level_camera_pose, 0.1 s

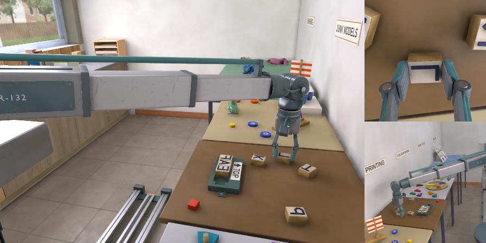R 316 438 794, 0 100 0, -91 0 41, 40. Camera 1152, -1 36 93, 100 4 0
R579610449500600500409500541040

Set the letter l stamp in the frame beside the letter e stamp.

R579609449500600500409500541031
